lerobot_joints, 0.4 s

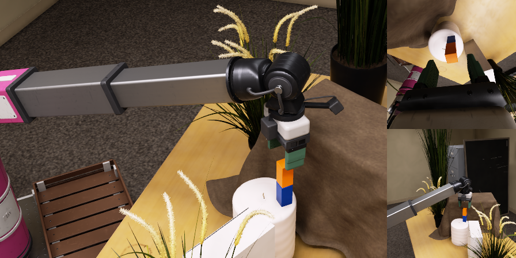R joints 46 107 270 270 0 -107 -48, 653 -748 1049, 0 0 -100, 3 -100 0, 62. Camera 218 -1568 1859, 22 75 -62, 93 -35 -8
{"j1.pos": 46.3, "j2.pos": 106.9, "j3.pos": 269.9, "j4.pos": 269.9, "j5.pos": -0.1, "j6.pos": -106.9, "j7.pos": -47.8, "grip.pos": 66}

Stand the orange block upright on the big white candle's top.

{"j1.pos": 46.4, "j2.pos": 105.6, "j3.pos": 265.9, "j4.pos": 265.9, "j5.pos": 0.2, "j6.pos": -105.3, "j7.pos": -48.3, "grip.pos": 66}
